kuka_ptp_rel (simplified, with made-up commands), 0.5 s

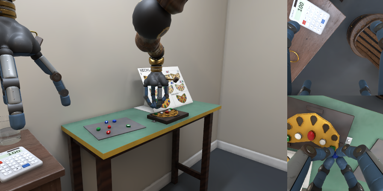R joints -27 49 86 76 -49 -84 -114, 696 -413 79, 0 0 -100, 42 91 0, 13, tips 0 -16 178, 16 0 177, 0 16 177, -16 0 178. L joints 72 50 -105 130 49 -105 148, 469 220 223, 0 0 -100, 0 -100 0, 195, tips 0 110 179, 110 0 179, 0 -110 179, -110 0 179. Torso joints 527. Camera -4 240 323, 76 -62 -20, -63 -78 0

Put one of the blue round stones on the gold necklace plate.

R: PTP_REL {A1 -0.54, A2 -2.81, A3 1.36, A4 0.87, A5 2.61, A6 0.99, A7 -1.32}
R: GRIP(0.0)
R: SET_middle({middle_x 0.0, middle_y -1.3, middle_z -0.2})
L: PTP_REL {A1 -0.03, A2 0.00, A3 0.02, A4 -0.06, A5 0.01, A6 0.02, A7 -0.03}
